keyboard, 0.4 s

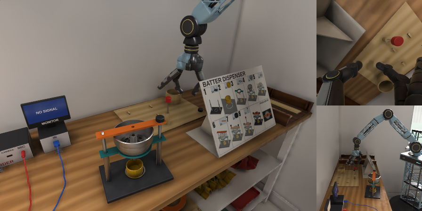R 144 355 814, 0 100 -1, -96 1 29, 38, tips 0 -31 175, 30 125 157, 0 30 178, -30 124 157. Camera 520, 1 47 88, 100 -2 0

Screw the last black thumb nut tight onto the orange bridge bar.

> d59 f52 w48 q12 x1
